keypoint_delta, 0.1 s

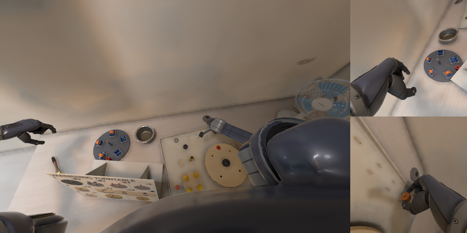R 271 745 368, 44 89 -8, -28 22 93, 14, tips 15 25 124, 15 65 126, 6 44 69, -10 40 61, -21 40 55. L -592 505 216, 0 100 0, -38 -1 -92, 27, tips 15 -18 124, 15 -75 125, 6 -44 74, -10 -40 66, -21 -39 59. Base. Head -17 57. Camera 786, 0 84 54, 100 0 0

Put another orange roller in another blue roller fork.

R457491481497504529500498502t501510498i501489497m500500498r500500499l500501499 L500500500501500504498500496t500501500m500500500r500500500l499500500
